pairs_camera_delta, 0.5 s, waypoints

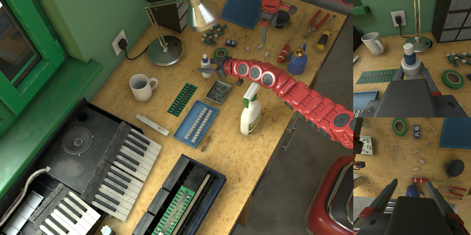R 363 -339 1688, 12 48 87, 52 -78 36, 80. L 109 -214 1766, -69 -13 71, 52 -78 36, 37. Camera 1527, -12 -48 -87

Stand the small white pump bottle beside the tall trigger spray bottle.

R: position x=+0 y=+0 z=+0 rotation rx=+0.1 ry=-0.1 rz=+0.0 | L: position x=-2 y=-6 z=-13 rotation rx=+0.4 ry=-0.1 rz=+0.0 grip=-6
